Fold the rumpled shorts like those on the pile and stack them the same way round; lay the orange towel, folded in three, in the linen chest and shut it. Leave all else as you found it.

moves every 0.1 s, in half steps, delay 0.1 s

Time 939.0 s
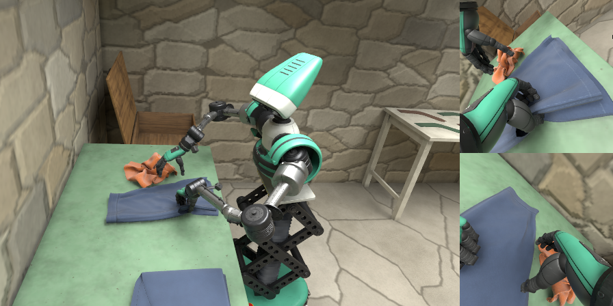C528 R455715588500600500403500476088t515495625i521598625m504598625r488599622l472599605e503667676 L482736552498600505536505407030t516470622i520426625m504422624r487426622l473424609e542676463

Lt500504501m500502500r500503500l500503500
L500504497t500504501m500502501
hold
Lt500503501
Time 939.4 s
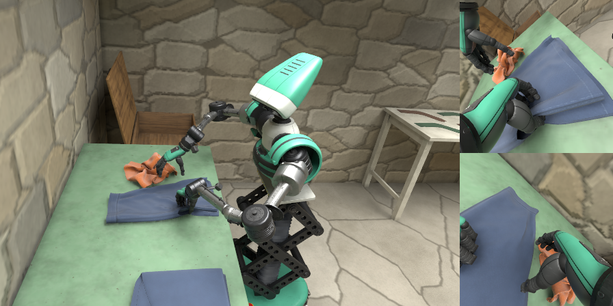C528 R455715588500600500403500476088t515495625i521598625m504598625r488599622l472599605e503667676 L482736552498600505536505407034t515474624i521427625m504424625r488431622l472429609e542675463

L500502497m500501500
L501494494t500508501i500495501m500496500r500494501l500495501
L503482490t499520502i500484502m500486501r500484502l500485500
L505470479t500527500i500476500m500479500r500477501l499476497
L507464468500502500500t500522499i500480499m500482499r500482500l500481496
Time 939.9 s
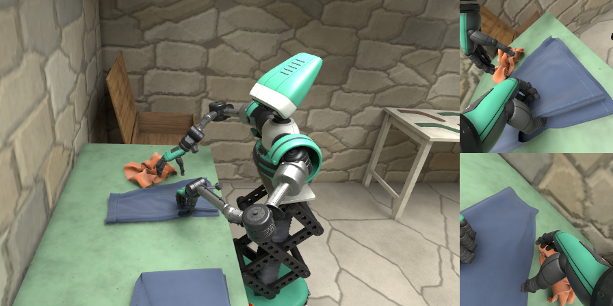C528 R455715587500600500403500476088t515495625i521598625m504598625r488599622l472599605e503668676 L482734551498600504536505407047t515483625i521421626m504419626r487424623l472423610e543675462

L503466473499514498500m500490499r500485498l501490497
L496470488497528500500l501495498
L489472495497536500500t500502500
L486476498497536500500
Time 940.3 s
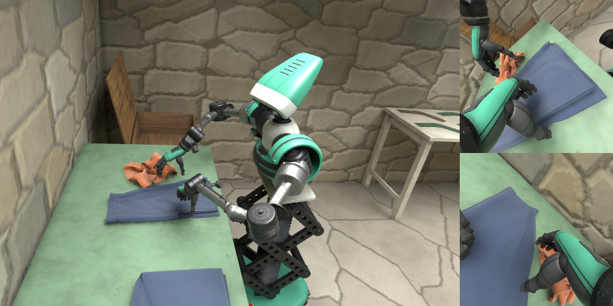C528 R455715587500600500403500476088t515495625i521598625m504598625r488599622l472599605e503667676 L483727546498600504526504403087t515504624i521402625m504402625r487403622l473403606e544671460

L483478497499536498500
L482480495498536497500
L482484495496536498500
L481488497497538500500
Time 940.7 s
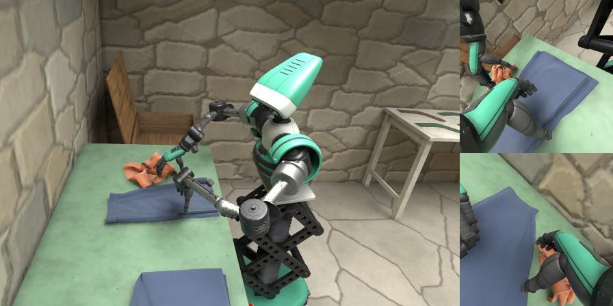C528 R455715587500600500403500476088t515495625i521598625m504598625r488599622l472599605e503667676 L479722545500600503499503400089t515505624i521401625m504401625r487401622l473401605e538671464

L483492497498538501500e463494528
L484496499498536501500e465492530
L486498498497536500500
L486500498499536498500
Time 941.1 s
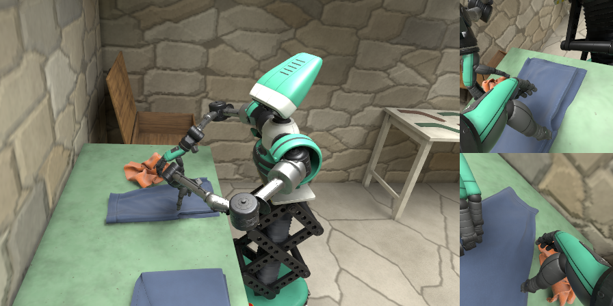C528 R455715587500600500403500476088t515495625i521598625m504598625r488599622l472599605e503667676 L475720544500600502471502404089t515505624i521401625m504401625r487401622l473401605e530670471

L484502499500536500500
L484500499498536501500
L484500499498536501500
L484500499498536501500
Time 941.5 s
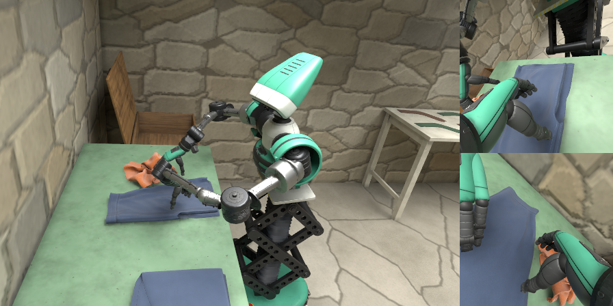C528 R455715587500600500403500476088t515495625i521598625m504598625r488599622l472599605e503667676 L472720544501600501446501416089t515505624i521401625m504401625r487401622l473401605e523670478

L484500499498536501500
L484498499498536501500
L484500499499538498500
L484500499499538498500
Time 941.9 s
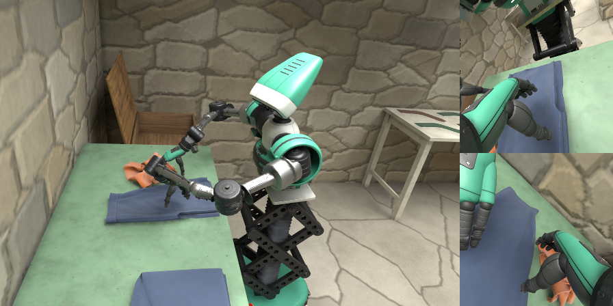C528 R455715587500600500403500476088t515495625i521598625m504598625r488599622l472599605e503667676 L469720543501600501425501434089t515505624i521401625m504401625r487401622l473401605e517669487

L483498500498536501500
L484498501498534501500e479482539
L488500501498530501500
L490500500498522501500
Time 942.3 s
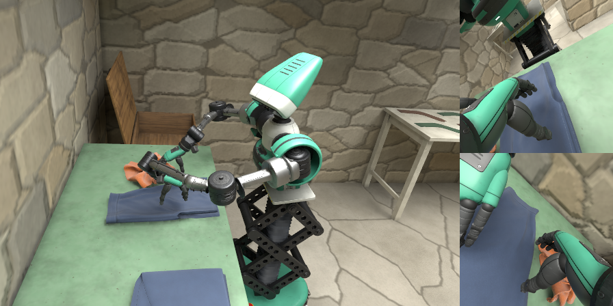C528 R455715587500600500403500476088t515495625i521598625m504598625r488599622l472599605e503667676 L465720543501600500410501457089t515505624i521401625m504401625r487401622l473401605e511666496

L496498501500512500500
hold
hold
hold
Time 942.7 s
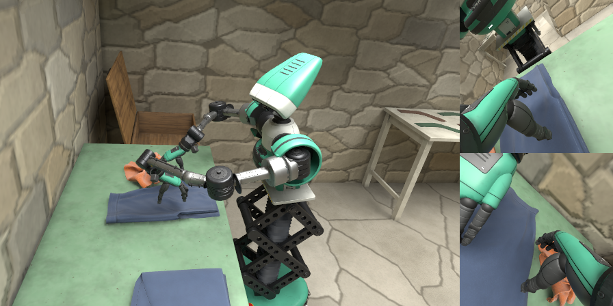C528 R455715587500600500403500476088t515495625i521598625m504598625r488599622l472599605e503668676 L464720543501600500406501467089t515505624i521401625m504401625r487401622l473401605e510665500

R500512497 L500508500498500501500
R499526496 L500518500500502503500
R500540493500502497500 L501530502
R499548491 L500536503500502503500
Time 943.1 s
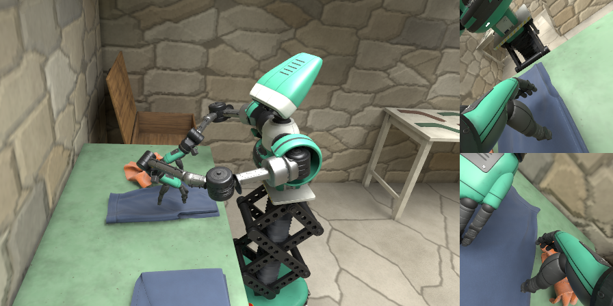C528 R455720587501600500403501476088t515495625i521598625m504598625r488599622l472599605e502670675 L464724543500600500405500468089t515505624i521401625m504401625r487401622l473401605e510667500

R499554488500502497500 L501538504500504503500
R499554488 L502536503500504503500
R499544491 L501530502500502503500
R500530493499500498500 L501522502500502503500
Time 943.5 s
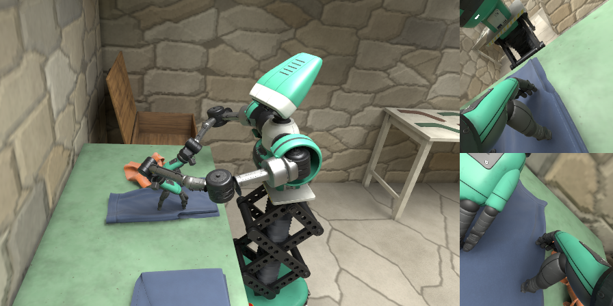C528 R455730585502600501403502477088t515495625i521598625m504598625r488599622l472599605e502674672 L464731544498600499405498470089t515505624i521401625m504401625r487401622l473401605e510669502

R500516497 L501510502
hold
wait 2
L500500500
R500500500 L500502500
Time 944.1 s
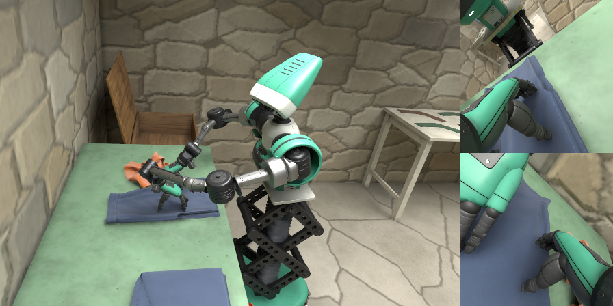C528 R455733584503600500403503477088t515495625i521598625m504598625r488599622l472599605e502676671 L464733544497600499404497471089t515505624i521401625m504401625r487401622l473401605e511671502

R500504500 L500504500
R500506500 L500506500
R500506500 L500508500
R500508500 L500508500
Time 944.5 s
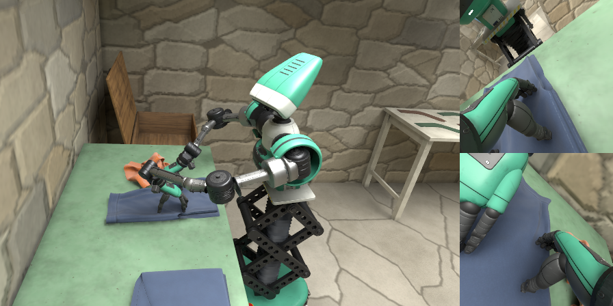C528 R454734584503600500403503477088t515495625i521598625m504598625r488599622l472599605e502676671 L464734544497600499404497471089t515505624i521401625m504401625r487401622l473401605e511671503

L500508500
L500508500
R501508502i499501500m500501500
hold
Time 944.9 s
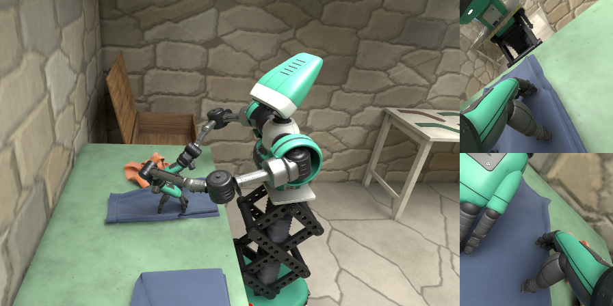C528 R454734584502600500403502477088t515495625i521598626m504598625r488599622l472599605e502676671 L464735544498600499404498471089t515505624i521401625m504402625r487401622l473401605e511671503

L500508500i499500500
R500508500
Rm501501501
R501508502 Lm500499501
Ri500501499 L499508498
hold
R500510500 Lm500498501
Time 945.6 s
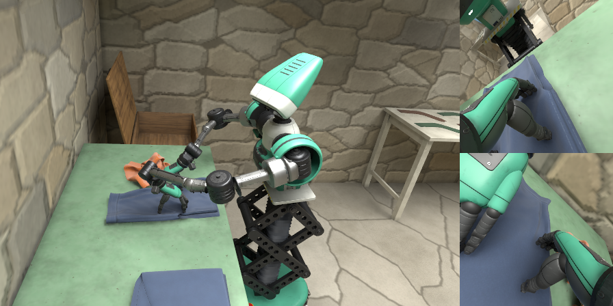C528 R454734584501600500403501477088t515495625i521598625m504598625r488599622l472599605e502676671 L464735544498600500404498471088t515505624i521402625m504402625r487401622l473401605e510671503

Ri501500500
hold
R501508502m501502501
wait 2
Li500500501
Ri500500501 Lm500497501
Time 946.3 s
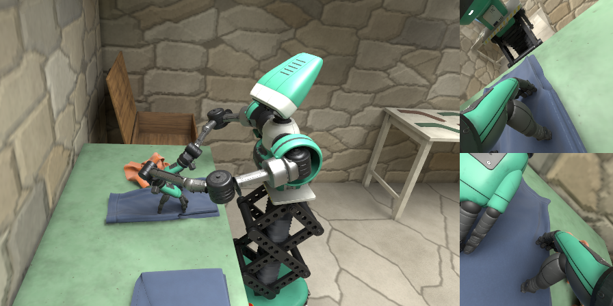C528 R454734584501600500403501477088t515495625i521599625m504598625r488599622l472599605e502676671 L464735544498600500404498471089t515505624i521401626m504402625r487401622l473401605e510671503

hold
Li501500500
Rt500504500i500496500m500496500r500495500l500499501 Lt500495500i500502499m500504500r500505500l500504502
Ri500497500
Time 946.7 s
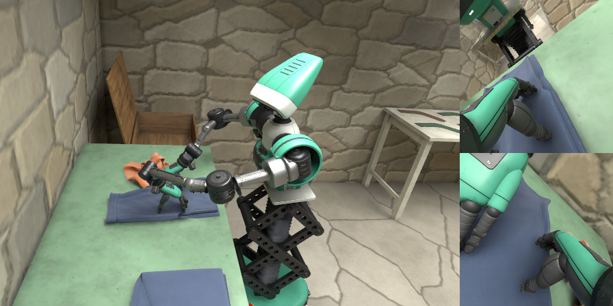C528 R454734584501600500403501477088t515495625i521598626m504598625r488599622l472599605e502676671 L464735544498600500404498471088t515505624i521402626m504402626r487401622l473401605e510671503

Rt500504500m500495500r500495500l500498501 Lt500495500i500503499m500504500r500505500l500504502
Rt500504500i500496500m500495500r500495500l500495502 Lt500495500i500505500m500505500r500505500l500504502
R503510500t500504500r500495500l500495502 Lt500495500i500506500r500505500l500504502
Rt500504500i500496500m500494501r500495500l500495502 Lt500495500i500507500m500506500r500505500l500504501
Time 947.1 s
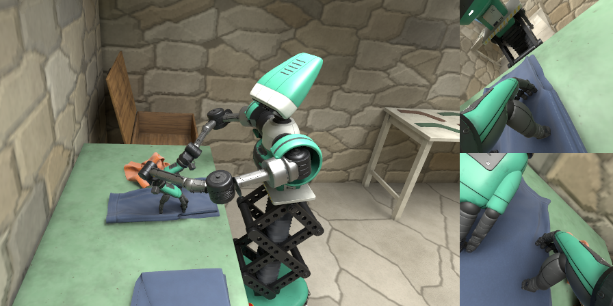C528 R454734584501600500403501477079t515501625i521595625m504595625r488591621l473592608e502676671 L464735544498600500404498471078t515498624i521405625m504405625r488409622l472408608e511672503

Rt500504500i500495500m500494501r500495500l500494501 Lt500495500i500507501m500506501r500505500l500504501
Rt500504500r500495500 Lt500495500i500507501m500506501r500505500l500504500
Rt500504500i500495500m500495500r500495500 Lt500495500i500507501m500506501r500505500
Rt500504500i500495500m500495500r500495500l499501499 Lt500496500i500505500r500505500l499499499
